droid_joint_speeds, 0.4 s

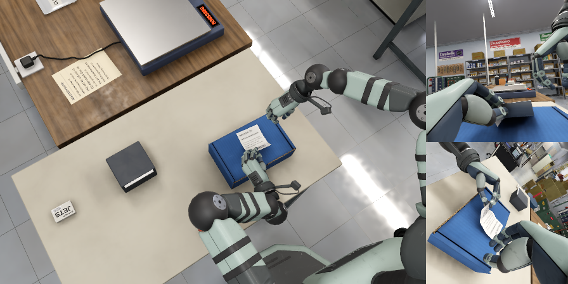R joints 124 18 29 79 4 -45 -84, 564 -108 143, -1 -10 -99, 12 99 -10, 13, tips 13 27 104, 18 52 105, 3 53 105, -10 54 102. L joints 98 11 46 119 21 100 18, 510 7 111, 73 -50 -47, -68 -49 -54, 0, tips 13 -35 104, 17 -42 105, 3 -41 102, -10 -41 102. Torso joints 744. Base. Camera 215 337 1210, 32 -19 -93, -45 -89 3

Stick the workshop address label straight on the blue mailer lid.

[-0.15, -0.17, 0.08, -0.16, -0.01, 0.05, 0.10, 0.83, 0.000, 0.000, 0.000, 0.000, 0.000, 0.000, 0.000, 0.000, 0.000, 0.000, 0.000, 0.000, -0.07, 0.04, 0.08, 0.00, -0.02, 0.06, -0.11, 1.00, 0.000, 0.000, 0.000, 0.000, 0.000, 0.000, 0.000, 0.000, 0.000, 0.000, 0.000, 0.000, 0.000, 0.000, 0.000, 0.000]
